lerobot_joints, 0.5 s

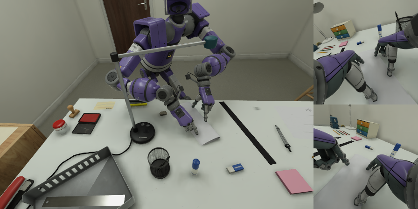R joints 37 63 -16 116 41 -50 60, 516 -289 14, 15 35 -92, 96 -28 5, 66, tips 16 -12 123, 15 95 126, 7 43 74, -10 40 66. L joints 94 2 -80 92 30 -72 76, 495 -205 41, -7 -27 -96, -96 29 -2, 72, tips 15 12 123, 15 -105 124, 6 -44 74, -10 -40 66. Torso joints 315. Camera 817 -687 602, -62 42 -66, 61 78 -8
{"right_j1.pos": 36.8, "right_j2.pos": 62.7, "right_j3.pos": -16.4, "right_j4.pos": 115.9, "right_j5.pos": 40.7, "right_j6.pos": -49.8, "right_j7.pos": 60.4, "right_grip.pos": 69, "right_thumb_x.pos": 15.8, "right_thumb_y.pos": -12.1, "right_thumb_z.pos": 122.8, "right_index_x.pos": 15.2, "right_index_y.pos": 95.0, "right_index_z.pos": 126.1, "right_middle_x.pos": 6.6, "right_middle_y.pos": 43.2, "right_middle_z.pos": 73.7, "right_ring_x.pos": -10.0, "right_ring_y.pos": 40.2, "right_ring_z.pos": 66.0, "left_j1.pos": 94.5, "left_j2.pos": 1.9, "left_j3.pos": -79.6, "left_j4.pos": 91.7, "left_j5.pos": 29.9, "left_j6.pos": -71.9, "left_j7.pos": 75.7, "left_grip.pos": 75, "left_thumb_x.pos": 15.4, "left_thumb_y.pos": 12.3, "left_thumb_z.pos": 122.6, "left_index_x.pos": 15.2, "left_index_y.pos": -105.2, "left_index_z.pos": 123.9, "left_middle_x.pos": 6.3, "left_middle_y.pos": -43.8, "left_middle_z.pos": 74.1, "left_ring_x.pos": -9.5, "left_ring_y.pos": -40.4, "left_ring_z.pos": 65.8, "t1.pos": 315.2}

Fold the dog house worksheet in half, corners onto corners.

{"right_j1.pos": 38.4, "right_j2.pos": 62.6, "right_j3.pos": -17.3, "right_j4.pos": 114.9, "right_j5.pos": 42.8, "right_j6.pos": -51.0, "right_j7.pos": 59.4, "right_grip.pos": 74, "right_thumb_x.pos": 15.1, "right_thumb_y.pos": -12.5, "right_thumb_z.pos": 123.2, "right_index_x.pos": 15.0, "right_index_y.pos": 105.5, "right_index_z.pos": 123.9, "right_middle_x.pos": 6.6, "right_middle_y.pos": 43.5, "right_middle_z.pos": 73.5, "right_ring_x.pos": -10.0, "right_ring_y.pos": 40.2, "right_ring_z.pos": 65.2, "left_j1.pos": 91.6, "left_j2.pos": 3.7, "left_j3.pos": -82.1, "left_j4.pos": 94.7, "left_j5.pos": 26.5, "left_j6.pos": -71.4, "left_j7.pos": 78.3, "left_grip.pos": 75, "left_thumb_x.pos": 15.2, "left_thumb_y.pos": 12.3, "left_thumb_z.pos": 122.6, "left_index_x.pos": 15.2, "left_index_y.pos": -105.7, "left_index_z.pos": 123.5, "left_middle_x.pos": 6.3, "left_middle_y.pos": -43.4, "left_middle_z.pos": 74.0, "left_ring_x.pos": -9.5, "left_ring_y.pos": -40.4, "left_ring_z.pos": 65.9, "t1.pos": 314.8}
